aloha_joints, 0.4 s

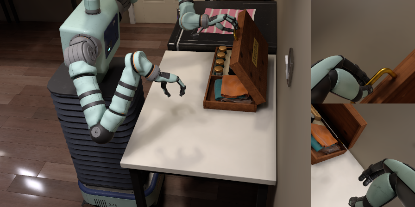R joints 26 44 3 143 86 -127 78, 420 -249 192, 18 3 -98, 97 14 18, 35, tips 12 16 104, 18 63 105, 3 63 105. L joints 107 56 -108 115 24 -91 149, 617 123 270, 81 -2 -59, -59 2 -81, 4, tips 13 -32 103, 17 -48 105, 4 -49 104. Torso joints 241. Base. Camera 692 -1387 1087, -23 75 -62, 97 22 -10
[1.870, 0.983, -1.887, 2.011, 0.422, -1.590, 2.595, 0.06, 0.013, -0.032, 0.103, 0.017, -0.048, 0.105, 0.004, -0.049, 0.104, 0.448, 0.761, 0.053, 2.495, 1.501, -2.223, 1.366, 0.43, 0.012, 0.016, 0.104, 0.018, 0.063, 0.105, 0.003, 0.063, 0.105, 0.241, 0.000, 0.000, 0.000]

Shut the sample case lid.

[1.836, 0.984, -1.883, 2.039, 0.414, -1.635, 2.615, 0.00, 0.014, -0.043, 0.099, 0.017, -0.041, 0.102, 0.004, -0.044, 0.103, 0.451, 0.760, 0.051, 2.491, 1.500, -2.223, 1.364, 0.43, 0.012, 0.015, 0.104, 0.018, 0.063, 0.105, 0.003, 0.062, 0.105, 0.241, 0.000, 0.000, 0.000]
